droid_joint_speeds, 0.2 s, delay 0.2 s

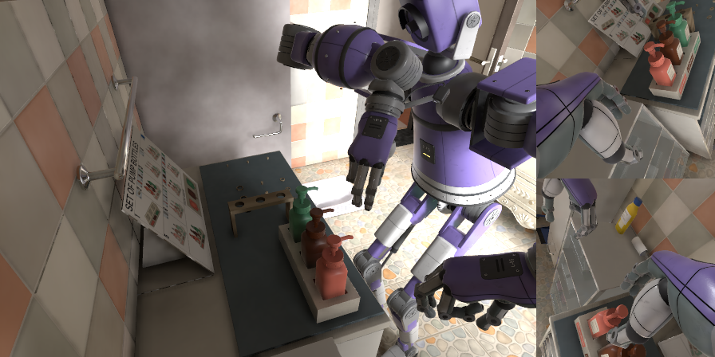R joints 135 2 -84 104 75 -79 72, 398 182 1128, 0 0 -100, 83 56 0, 60, tips 15 9 124, 24 84 126, 6 84 125, -10 40 66. L joints 100 95 -64 103 117 -70 -41, 413 405 1067, 0 0 -100, -68 74 0, 50, tips 15 -14 124, 23 -79 125, 6 -80 125, -10 -40 66. Torso joints 436. Base. Camera 744 548 1497, -30 -76 -57, -92 40 -5

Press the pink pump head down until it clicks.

done
